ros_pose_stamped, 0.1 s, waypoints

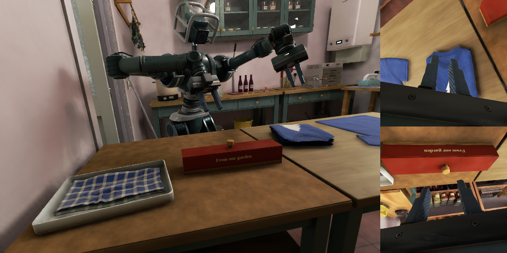R 463 -322 1005, 57 -15 -81, 27 96 1, 45. L 631 -49 1066, 43 -19 -88, -88 -30 -36, 18. Base. Camera 888 -768 1105, -76 60 -26, 64 77 -8
right_pose: {position: {x: 0.4630, y: -0.3218, z: 1.0052}, orientation: {x: 0.131, y: 0.942, z: -0.037, w: 0.306}}
right_gripper: {position: 0.0448}
left_pose: {position: {x: 0.6314, y: -0.0485, z: 1.0659}, orientation: {x: -0.770, y: 0.591, z: -0.235, w: 0.056}}
left_gripper: {position: 0.0183}
base: {forward: 0.0000, left: 0.0000, turn_left: 0.000}

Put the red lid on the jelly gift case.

finished: true
